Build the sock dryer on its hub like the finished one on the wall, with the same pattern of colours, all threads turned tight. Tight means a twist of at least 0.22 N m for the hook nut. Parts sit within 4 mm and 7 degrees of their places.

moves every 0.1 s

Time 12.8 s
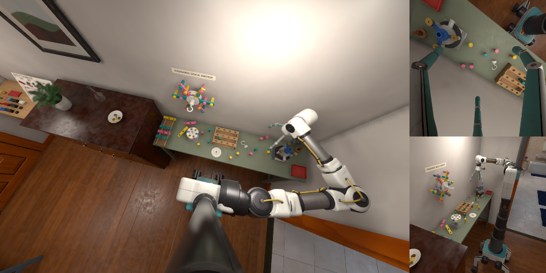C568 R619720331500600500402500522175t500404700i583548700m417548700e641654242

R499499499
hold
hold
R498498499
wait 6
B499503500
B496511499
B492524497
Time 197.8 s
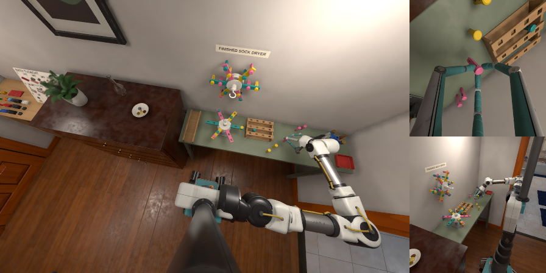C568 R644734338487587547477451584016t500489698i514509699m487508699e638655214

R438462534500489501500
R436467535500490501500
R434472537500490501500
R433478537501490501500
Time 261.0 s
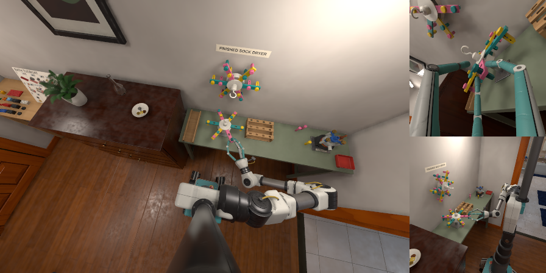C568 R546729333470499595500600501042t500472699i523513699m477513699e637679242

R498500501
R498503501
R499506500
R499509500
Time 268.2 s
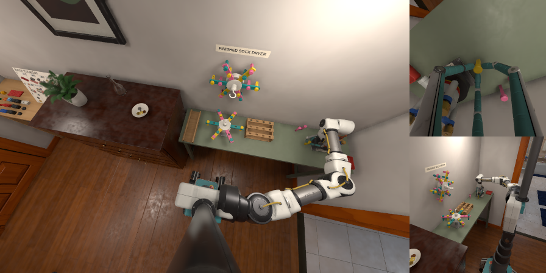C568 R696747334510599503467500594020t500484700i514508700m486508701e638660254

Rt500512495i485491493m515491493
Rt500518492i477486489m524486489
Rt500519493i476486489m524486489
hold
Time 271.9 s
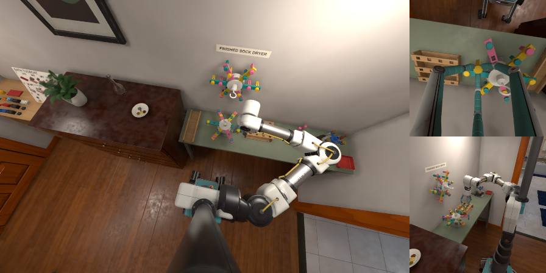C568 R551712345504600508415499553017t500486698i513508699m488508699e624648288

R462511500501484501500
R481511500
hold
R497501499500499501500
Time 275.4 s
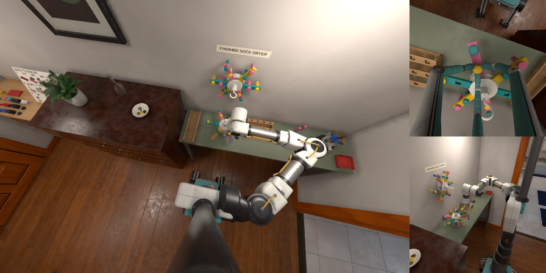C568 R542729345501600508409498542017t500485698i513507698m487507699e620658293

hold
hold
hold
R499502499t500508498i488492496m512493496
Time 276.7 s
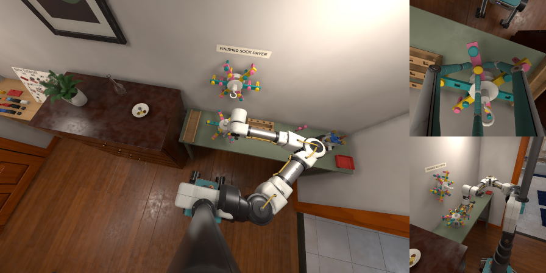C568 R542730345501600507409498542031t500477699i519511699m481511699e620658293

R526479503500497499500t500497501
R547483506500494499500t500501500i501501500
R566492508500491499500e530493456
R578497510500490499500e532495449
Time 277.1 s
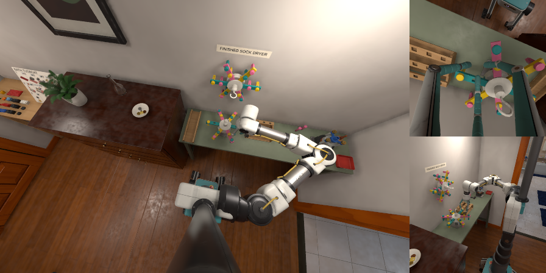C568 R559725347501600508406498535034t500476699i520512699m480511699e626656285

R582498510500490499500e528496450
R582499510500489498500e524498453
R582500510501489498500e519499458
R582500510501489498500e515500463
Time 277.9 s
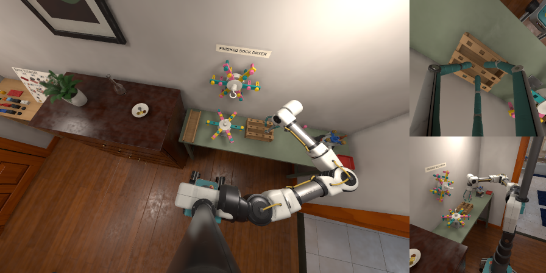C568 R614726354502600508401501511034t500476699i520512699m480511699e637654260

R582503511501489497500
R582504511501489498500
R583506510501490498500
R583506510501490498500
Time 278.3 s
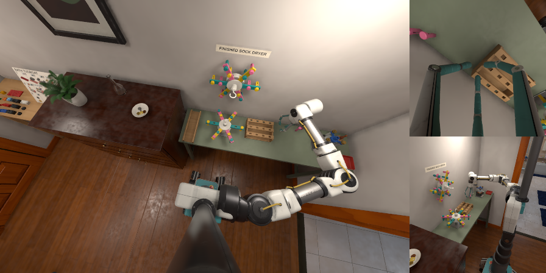C568 R643728358502600509400502498034t500476699i520512699m480511699e637655258

R582508510501489497500e494503517
R581509510501489497500e491502526
R578511509501490497500
R573510510501490497500
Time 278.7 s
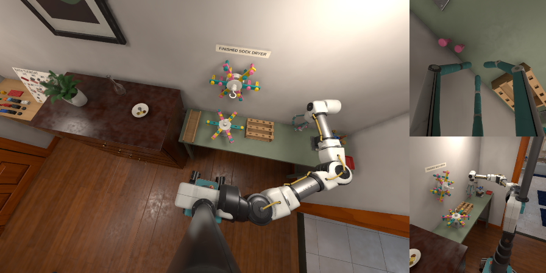C568 R670732361502600510401503486034t500476699i520512699m480511699e635655266

R561512508500492497500
R543515505500494498500
R525515503500496498500
R511510501
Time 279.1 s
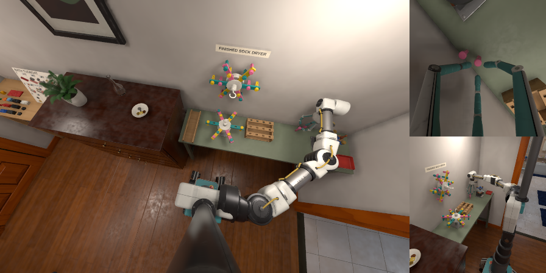C568 R685737363502599510402504479034t500476699i520512699m480511699e628658280

hold
hold
hold
hold
hold
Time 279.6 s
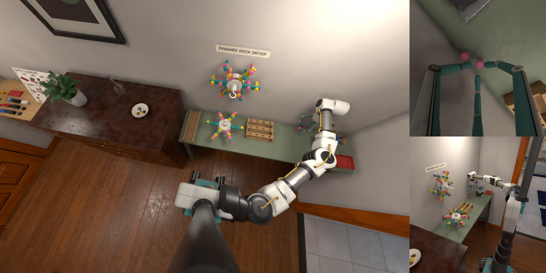C568 R686738363504599510402506479034t500476699i520512699m480511699e627659281

R496498498
R495497497
hold
hold
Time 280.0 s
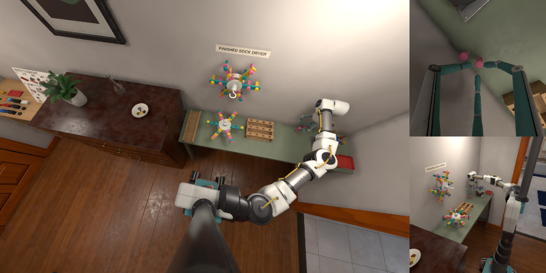C568 R686738363504599510402506479034t500476699i520512699m480511699e628659280

hold
R497506499
R496514499
R496520499
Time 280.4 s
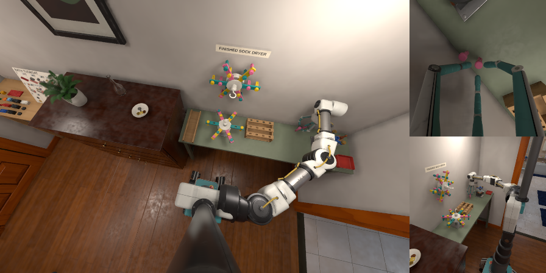C568 R685741363504599510402506479034t500476699i520512699m480511699e627660281

R497518499t500502500i498499500m502499500
R498514498t500505500i496498500m504498500
R498509498i496498500
R497504498t500504500i496498500m504498500
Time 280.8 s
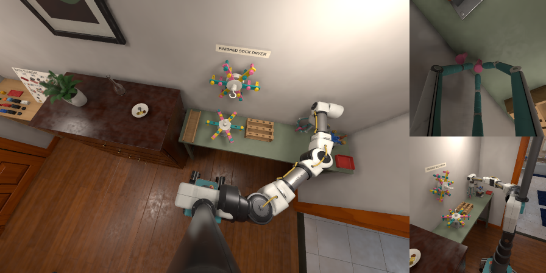C568 R685746363504599510402506479026t500481699i517510699m483510699e626662282

R497501498t500504500i496498500m504498500
Rt500504500i496498500m504497500
Rt500499500i501500500m500499500
Rt500506498i492495497m509495497
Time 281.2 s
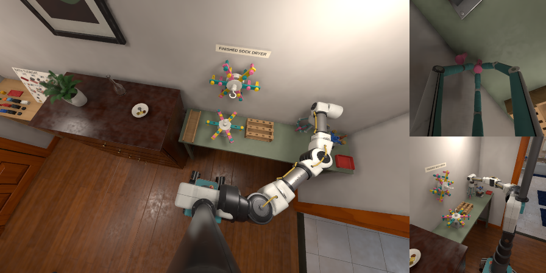C568 R685747363504599510402506479021t500483700i515509700m486508700e626663282

Rt500514495i483490493m518490493
Rt500520492i476486489m524487489
Rt500518493
hold
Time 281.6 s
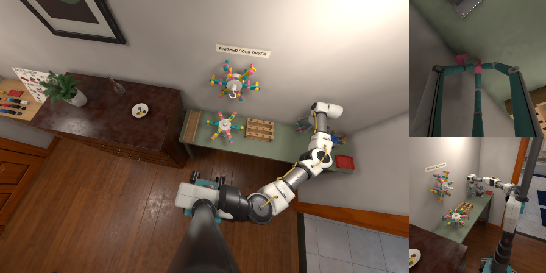C568 R685747363504599510402506479017t500486698i513509699m488508699e626663282

Rm522486490
R494491498501499500500
R488478499502498499500e510490485
R476463500504494498500
R463450501506490497500
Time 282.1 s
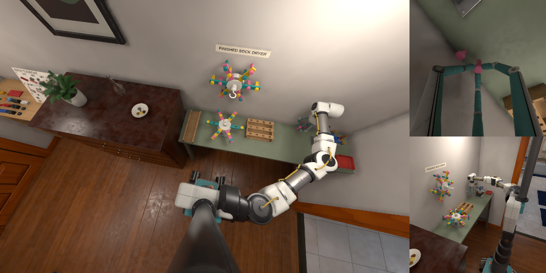C568 R683741363504599512403507477017t500486698i513508699m488508699e630660276

R452443502508487496500
R446439503509486495500
R443437504509485494500
R443437505508485494500e508483475
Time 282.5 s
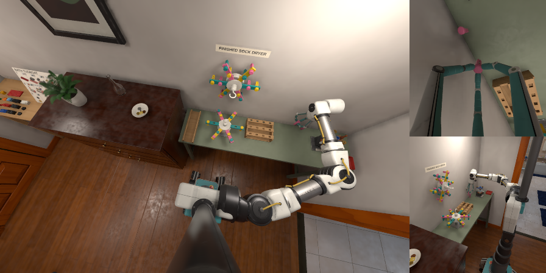C568 R667722366508597522408516463017t500486698i513508699m488508699e636654260

R443437505508485493500
R443438505508485493500
R441441503507486493500
R437446502507488495500
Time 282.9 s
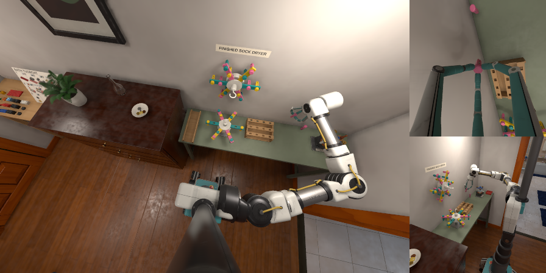C568 R648701369512594533418528450017t500486698i513508699m488508699e638649254

R431454500506492497500
R426465497505497500500
R422476493503501503500t500516495i477485489m523487489e499492507
R420487490501505506500
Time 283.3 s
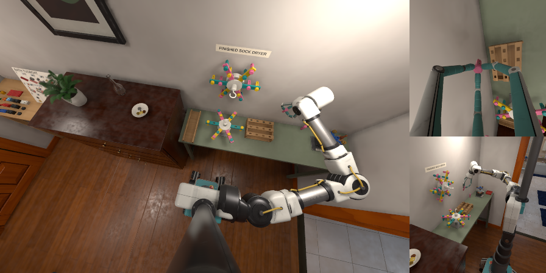C568 R625688369512591539421533448017t500485698i513508699m488508699e638646255

R419495488500508509500
R418500487499510510500
R418503487499510510500
R418504487498510510500e492496525
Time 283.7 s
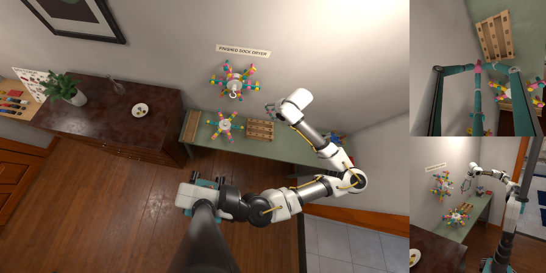C568 R597688365507592538414525456017t500485698i513508699m488507699e636645261

R418504487498511510500e489495528
R419504486498511510500e488494529
R419504486498511510500e485495533
R419504486498511510500e482496536
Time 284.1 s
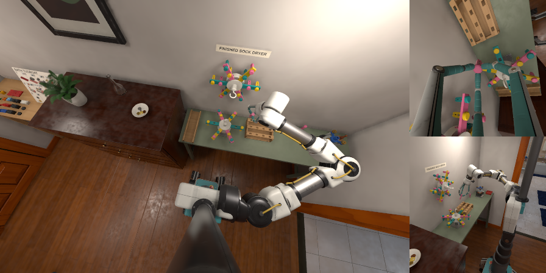C568 R570690362501593536407514467017t500485698i513508699m488507699e632643272

R418504487498511510500e478495540
R418504487498511510500
R418504487497511510500
R419504487497511510500
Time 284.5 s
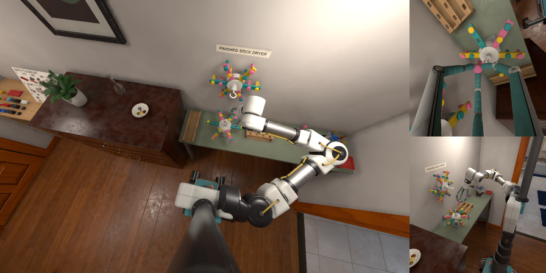C568 R543691358496594535402503479017t500485698i513508699m488507699e623641288

R423511496494514508500
R432523511488519506500e448501553
R446536527483524502500
R462545538480527499500
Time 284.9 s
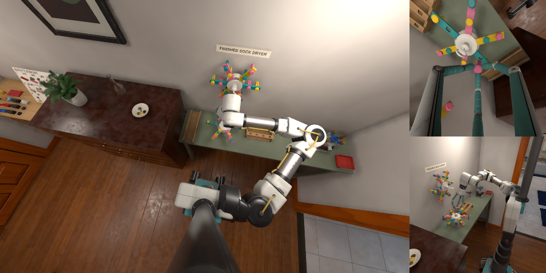C568 R520698360495597524400495500017t500485698i513508699m488507699e606641306

R478546536483524497500
R490541525488519498500
R497530513494512499500
R500517504
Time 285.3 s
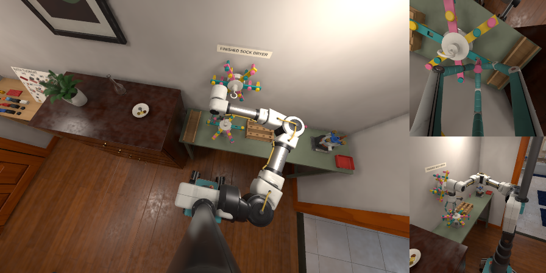C568 R516712367501600508403499523017t500485698i513508699m488507699e594646315

hold
hold
hold
hold
hold
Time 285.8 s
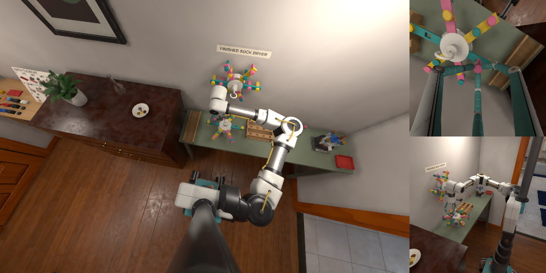C568 R516715368501600508403499526017t500485698i513508699m488507699e594647316

hold
R500499500
hold
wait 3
R498500499499499498500
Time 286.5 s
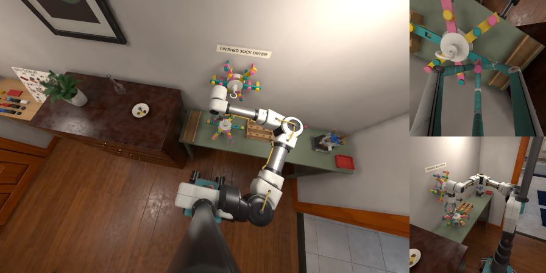C568 R516715369501600508403499526017t500485698i513508699m488507699e594647316

R498500499498498497500
R497501499
R498501499
hold
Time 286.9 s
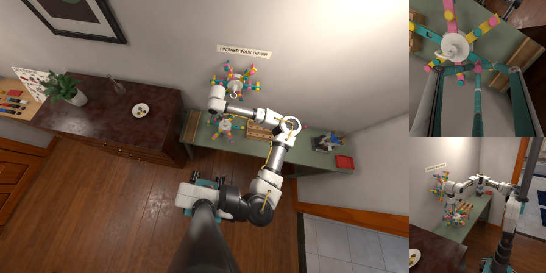C568 R516716368503600506403502524017t500485698i513508699m488507699e592647317

R499501498
R499502499
R499504499
R499505499
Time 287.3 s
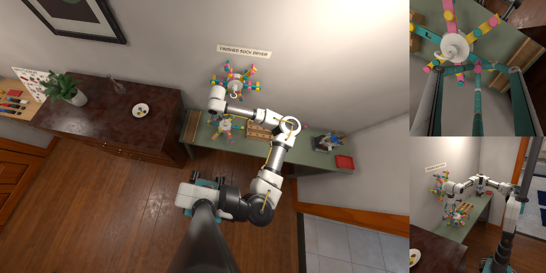C568 R516717368503600506403502524017t500485698i513508699m488507699e592648317

R499505499t501516495i476485489m522487490
hold
hold
hold
R499500499500499500500
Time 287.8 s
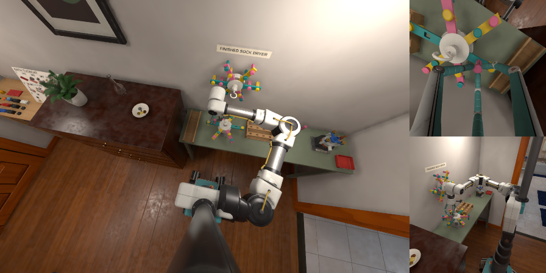C568 R516718368503600506403502524017t500485699i513508699m488507699e592649317

R498507499500498499500
R498516499501497499500
R498524498501497499500
R499529498
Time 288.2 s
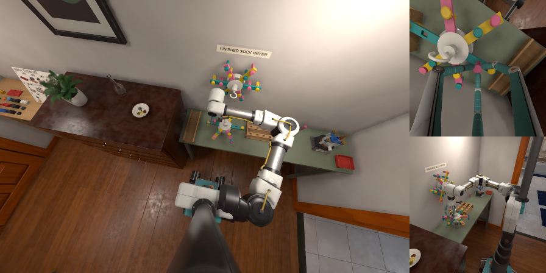C568 R516722368504600507402502522017t500485699i513508699m488507699e592651317

R499528499e502513499
R499523499
R499515499
hold
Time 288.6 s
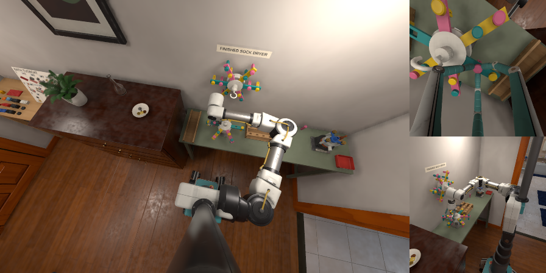C568 R516730368504600507402503521017t500485699i513508698m488507699e592654317

hold
hold
R499501499t501509498i488493496m511493496
Rt500501500i500500501m500500501
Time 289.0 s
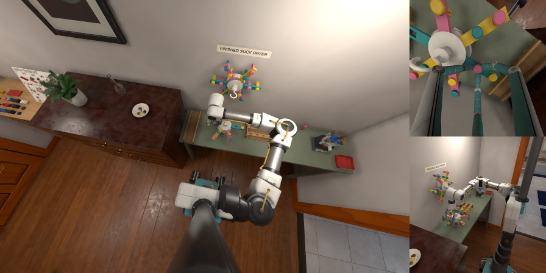C568 R516730369504600507402502521017t500484699i513507698m487507699e592654317

Rt500499500i501500500m499501500
Rt500499500i502501500
R499501499t500498499i502501500m499501499
Rt500498500i503501501
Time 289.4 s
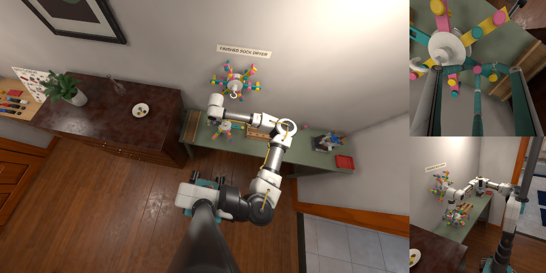C568 R516730368504600507402502521022t500482699i513508698m485508699e592654317

Rt500496500i505502501m498502500
Rt500498500i506503501
R501492498500501500500i507503502m499501500
R502478495500503499500i505502501
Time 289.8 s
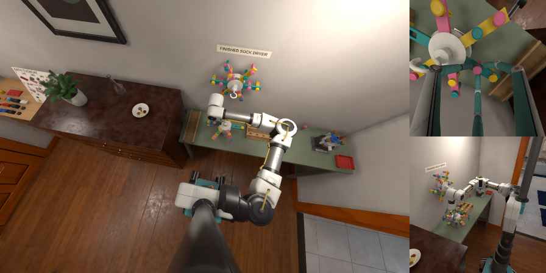C568 R516729368504600507402503522029t500479699i519511699m483510699e592654317

R509463486501508497500i500499500m499500500
R518453471502516494500t500499500i499500500m498501500
R532452463503523492500t500498501i500500501
R548456462503527492500m498501501e533469476
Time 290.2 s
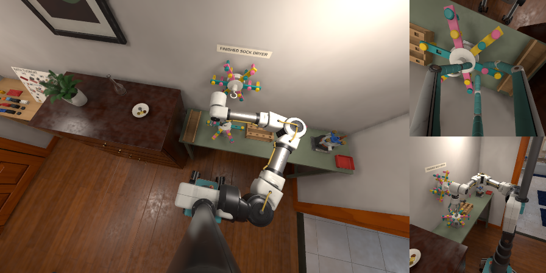C568 R524715359512599508408508539031t500478699i519511699m481511699e596646314

R562468470503525494500
R573482482504521496500
R579494492504517498500
R583501498504514499500
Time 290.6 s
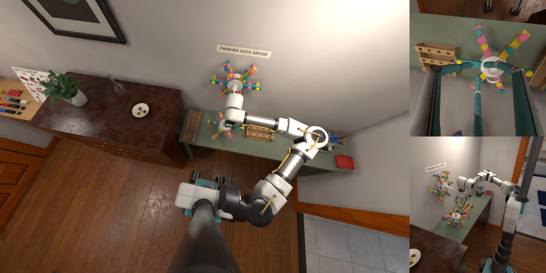C568 R545709353517598509420509559033t500477699i520511700m480511700e612641302

R583503500504513499500e548507447
R583504500504513499500
R582504500504513499500
R582504500504513500500
